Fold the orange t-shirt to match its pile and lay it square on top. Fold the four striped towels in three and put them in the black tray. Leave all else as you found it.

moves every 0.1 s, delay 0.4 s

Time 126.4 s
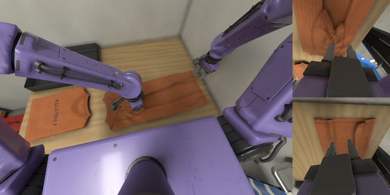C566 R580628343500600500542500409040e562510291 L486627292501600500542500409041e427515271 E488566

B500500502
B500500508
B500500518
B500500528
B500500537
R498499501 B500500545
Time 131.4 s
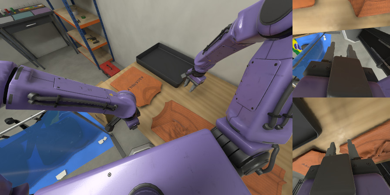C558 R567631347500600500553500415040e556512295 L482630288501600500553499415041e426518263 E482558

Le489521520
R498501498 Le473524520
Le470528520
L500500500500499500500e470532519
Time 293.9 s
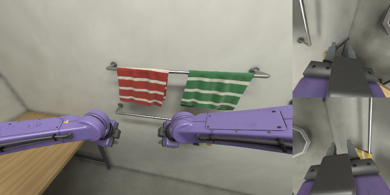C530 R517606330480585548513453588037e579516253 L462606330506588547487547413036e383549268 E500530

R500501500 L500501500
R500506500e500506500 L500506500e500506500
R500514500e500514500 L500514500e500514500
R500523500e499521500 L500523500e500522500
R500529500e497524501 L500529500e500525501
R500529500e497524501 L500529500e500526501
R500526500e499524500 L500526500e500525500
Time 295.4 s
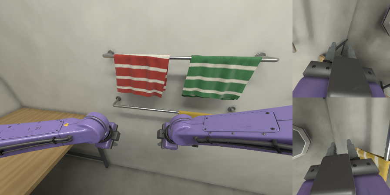C530 R517607330480585548512453588037e578516253 L462608330506588547487547413036e383550268 E500530

R500501500
hold
R499498501502500500500e500500499 L500497502502500500500
R498495503505500499500e500500498 L499493505505500499503
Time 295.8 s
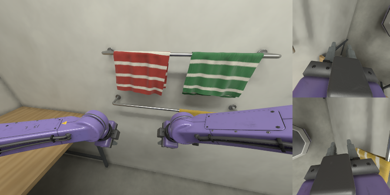C530 R517606330480585548512453588037e579516253 L462606330506588547487547413036e383550267 E500530

R497491505510500498500e502500498 L498488509510500498500
R495487507513500498503e502500499 L497484513513500498500
R493484509516501497500e500499499 L497480516516500497500
R493482511519501497503e497499499 L497477519519501497500
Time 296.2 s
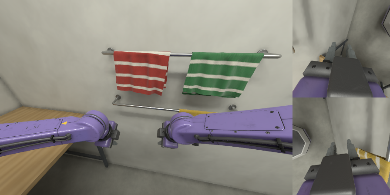C530 R517606330480585549512453587037e579516253 L462606330506588547487548413036e383550267 E500530

R493481511521501497500e494498499 L497477519520501497500
R493480511521500497500e491497499 L496476519521501497504
R493481511521500497500e490498503 L497477518521500497500
R494482512521501497503e493501508 L497478518521500497500
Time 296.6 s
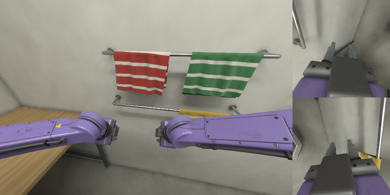C530 R515601333483576563511438577041e579516252 L461599335509578562489563423039e380552264 E500530

R495483512521501497500e495503514 L498480518520501496500
R495482512521501497500e496505517 L498481518520501496503
R496483511520500497500e496506520 L498481517521500497500
R497484511520500497503e496507522 L499482515521500497500
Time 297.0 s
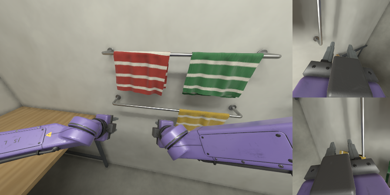C530 R513594337486559579508421560041e577515252 L459592342512561579491580440043e378555262 E500530

R499485511521500497500e495509524 L500483515521501497500
R499486511521501497500e495511525 L501484514521501497500
R500487511521501497500e496513526 L502485514521501497500
R501487511520501497500e497514526 L502485513520500496503
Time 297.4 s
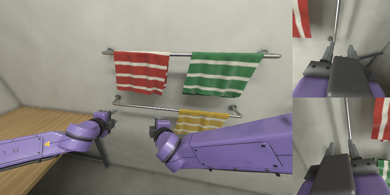C530 R511587342489534594505406534047e575517260 L459583349514534593495594466046e375560262 E500530

R502490508516500497500e497511520 L502488510517500497500
R502493506511500498500 L502491507513500498500
R502495504509500498500 L510496503509502498500e511486510
R501495504508500499500 L515499502507503497500e527448508
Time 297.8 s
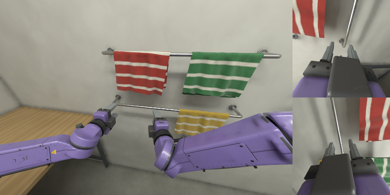C530 R510582345490511599502401511047e574520267 L459578354516512598498599489046e375563263 E500530

R501495505508500499500 L505497504508501498500e547413498
R502495505508500499500 L496496507509498499500e572399491
R503495504509500498500 L489491507510497499500e591408487
R501495504509500498500 L491489507510497499500e576441495
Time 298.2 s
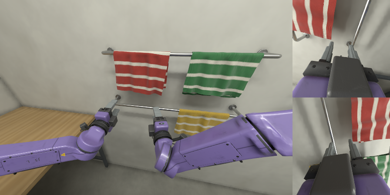C530 R511579348490493599499400493047e572524273 L461575357518492598502600508049e380558268 E500530

R501495505509500498500 L495489507511498499500e544476505
R500493508512500498500 L499492508513499497500e515504519
R500492510515501497500e485507511 L500493510516500496500e507515528
R501491511518500497500e482509513 L501491511519500496500e508518532
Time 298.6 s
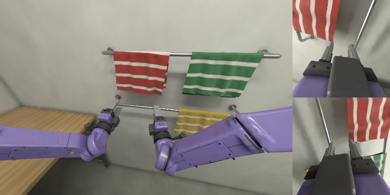C530 R511577350490482598497402482047e569525276 L461573359517480596503598520049e407526265 E500530

R502490510519500497500 L502491510520500497500e511519532
R503490510519500497500 L503492509521499497500e511522532
R502491510519500497500 L502492509521500497500e510524530
R502493510518500497500 L501494508519500496500e510523527
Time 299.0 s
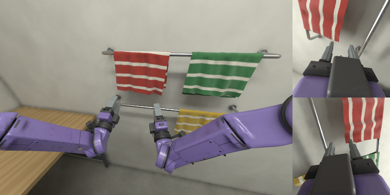C530 R511574353490467594494406466047e564527280 L460569362515462591507593537049e412529274 E500530

R501494509516500497500 L501495507517500497500e509520522
R502496507512500498500 L501496504513500498500e508517517
R501496504509500498500 L501497503510500498500e506513512
R501498502505500499500 L501498501506500499500
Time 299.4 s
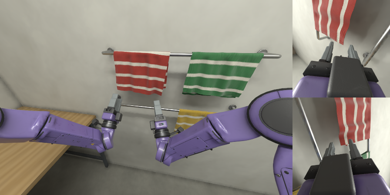C530 R512571357488445583491418444047e562534287 L461566366513439578510579560049e416537285 E500530

hold
hold
hold
R500498501500500500503 L500500501
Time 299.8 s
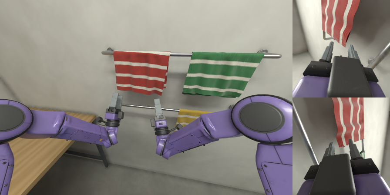C530 R512569359486434574488427432047e562538291 L461565368511427567512568572049e419542290 E500530

R500497503500500500505 L501499503e507497501
R501495504 L503498504e512496501
R502494505500500500503 L504497505e514495501
R502493506 L505496506e514496500
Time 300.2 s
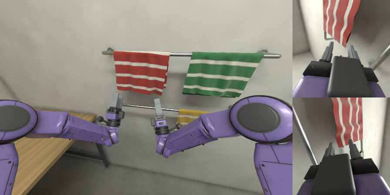C530 R513569359486433573488428432047e562538291 L461565368511426566512567573049e419542290 E500530

R501491508500500500503 L504495507e514496500
R501491509 L503495507e514496500
R502491509 L503495506e514495499
R503492509 L503495506e513496499
